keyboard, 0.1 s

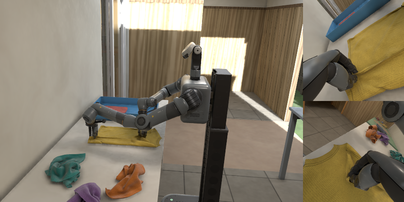R -28 770 1666, 0 100 0, -2 0 -100, 0, tips 17 49 119, 24 56 125, 6 56 125, -13 50 121. L -359 775 1621, 0 100 0, 12 0 -99, 0, tips 16 -45 120, 24 -58 124, 6 -57 124, -13 -52 121. Base. Camera 1605, 1 30 95, 100 -3 0

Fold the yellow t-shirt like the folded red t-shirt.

L> f1 w3
